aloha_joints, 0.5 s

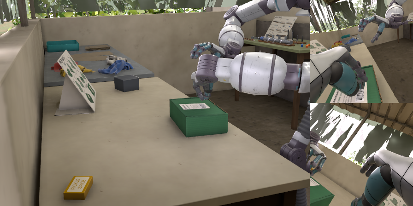R joints 33 78 -55 136 118 47 -63, 558 -232 997, 78 25 -57, 54 17 82, 80, tips 21 7 153, 30 108 155, 6 108 154. L joints 69 34 -57 85 112 -70 -51, 652 14 906, -33 -33 -89, -8 94 -32, 0, tips 20 -53 150, 33 -61 153, 5 -62 153. Torso joints 502. Base. Camera 1290 1265 1285, -30 -91 -28, -95 32 -3
[1.203, 0.593, -0.989, 1.476, 1.954, -1.225, -0.882, 0.00, 0.020, -0.053, 0.150, 0.033, -0.061, 0.153, 0.005, -0.062, 0.153, 0.568, 1.354, -0.965, 2.375, 2.062, 0.815, -1.092, 0.67, 0.021, 0.007, 0.153, 0.030, 0.108, 0.155, 0.006, 0.108, 0.154, 0.502, 0.000, 0.000, 0.000]

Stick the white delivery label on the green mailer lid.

[1.173, 0.589, -0.989, 1.462, 1.950, -1.218, -0.912, 0.00, 0.020, -0.050, 0.151, 0.031, -0.064, 0.154, 0.005, -0.063, 0.154, 0.567, 1.353, -0.966, 2.375, 2.062, 0.816, -1.094, 0.67, 0.021, 0.007, 0.153, 0.030, 0.109, 0.154, 0.006, 0.108, 0.154, 0.502, 0.000, 0.000, -0.001]
